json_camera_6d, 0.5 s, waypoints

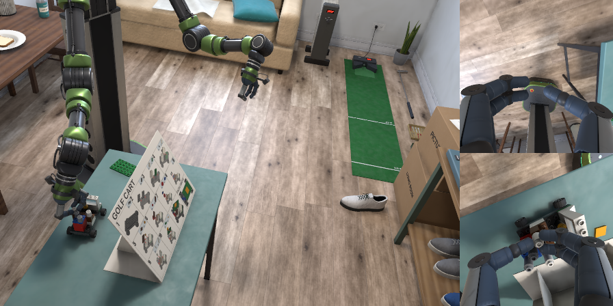R -514 193 1329, -6 69 72, 44 -63 64, 6, tips 0 -12 129, 12 12 130, -12 11 130. L 73 -234 1742, -10 76 64, -52 51 -68, 20, tips 0 19 129, 12 -18 131, -12 -18 131. Base. Camera 1142, 10 -76 -64
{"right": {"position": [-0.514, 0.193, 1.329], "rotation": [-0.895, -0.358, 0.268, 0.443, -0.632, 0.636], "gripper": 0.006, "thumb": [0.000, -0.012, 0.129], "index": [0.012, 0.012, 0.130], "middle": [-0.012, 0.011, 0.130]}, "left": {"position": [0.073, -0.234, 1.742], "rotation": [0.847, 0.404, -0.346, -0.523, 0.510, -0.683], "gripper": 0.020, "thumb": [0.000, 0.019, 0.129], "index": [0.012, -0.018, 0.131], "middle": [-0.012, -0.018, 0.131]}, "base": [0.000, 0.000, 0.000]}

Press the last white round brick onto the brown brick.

{"right": {"position": [-0.516, 0.199, 1.335], "rotation": [-0.894, -0.361, 0.264, 0.444, -0.652, 0.615], "gripper": 0.000, "thumb": [0.000, -0.007, 0.127], "index": [0.012, 0.008, 0.128], "middle": [-0.012, 0.007, 0.128]}, "left": {"position": [0.073, -0.234, 1.742], "rotation": [0.846, 0.405, -0.345, -0.523, 0.509, -0.684], "gripper": 0.021, "thumb": [0.000, 0.019, 0.129], "index": [0.012, -0.018, 0.131], "middle": [-0.012, -0.018, 0.131]}, "base": [0.000, 0.000, 0.000]}
